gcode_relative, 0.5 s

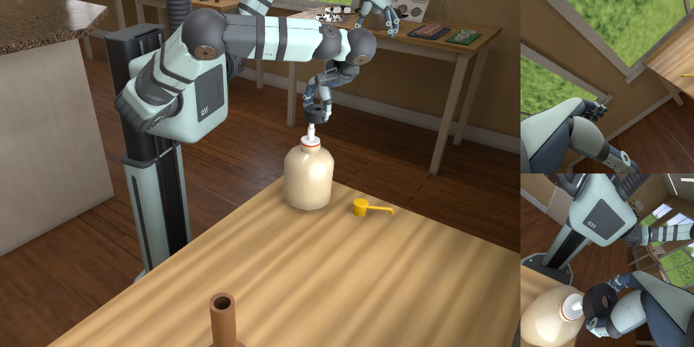R 457 -51 242, 0 0 -100, -80 60 0, 52, tips 13 10 104, 20 76 107, 5 74 105, -8 36 47. L 506 246 366, 0 0 -100, -100 0 0, 81, tips 13 10 103, 18 -89 104, 3 -89 105, -11 -90 102. Base. Camera 718 -918 641, -36 76 -54, 90 43 0

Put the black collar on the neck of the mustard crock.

T1 G91 G1 X-5.2 Y-12.8 Z-24.2 A0.2 B0.2 C0.1 S37.4
T2 G91 G1 X0.0 Y-0.3 Z0.1
